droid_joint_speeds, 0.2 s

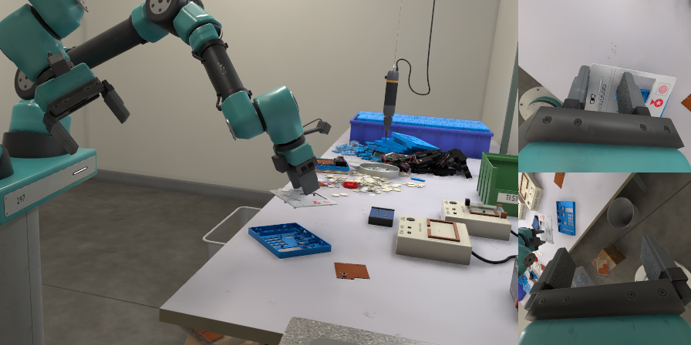R joints 11 4 138 56 -11 149, 419 -360 239, 65 -3 -76, -56 -69 -46, 94. L joints -25 66 81 -62 45 -78, 770 -46 94, 37 22 -90, 51 -86 0, 41. Camera 787 -1187 384, -11 97 -23, 99 12 6

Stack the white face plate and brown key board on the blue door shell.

[0.00, 0.00, 0.00, 0.00, 0.00, 0.00, 0.00, -0.26, 0.19, -0.18, 0.15, 0.17, 0.19, 0.62]
